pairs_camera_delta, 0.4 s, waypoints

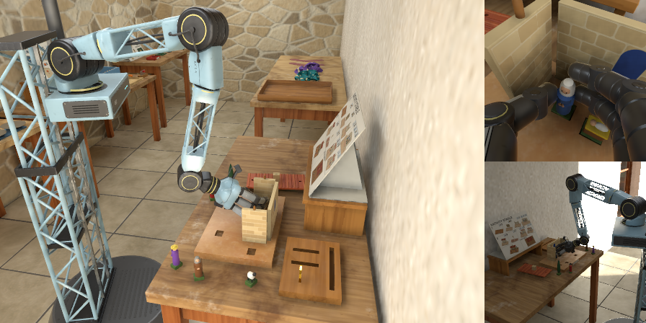R 61 152 1298, 85 37 37, 21 40 -89, 16, tips 0 -20 176, 30 12 176, 0 19 179, -30 95 176. Camera 789, -2 -90 -45

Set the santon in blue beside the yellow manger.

position x=+0 y=+5 z=+2 grip=-15 thumb thumb_x=+0 thumb_y=+5 thumb_z=-2 index index_x=+0 index_y=+0 index_z=+0 middle middle_x=+0 middle_y=-11 middle_z=-4 ring ring_x=+0 ring_y=+0 ring_z=+0
